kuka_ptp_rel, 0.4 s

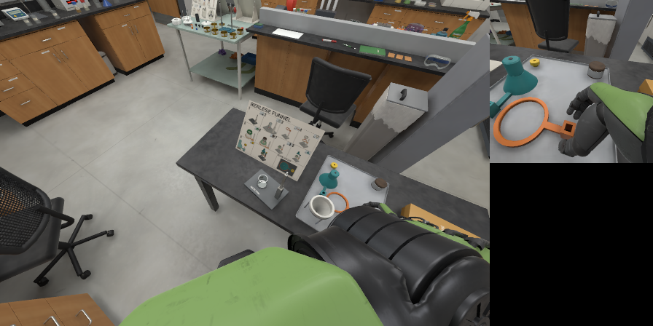R joints -45 55 51 23 119, 143 -628 41, 32 35 -88, 52 -84 -15, 46, tips 15 17 124, 24 78 125, 6 77 125, -10 40 66. Torso joints 821. Base. Camera 117 -26 805, 53 -20 -83, -35 -94 0

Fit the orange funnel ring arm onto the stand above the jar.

PTP_REL {A1 2.52, A2 -2.02, A3 -2.00, A4 -0.32, A5 -2.29}
GRIP(46.1)
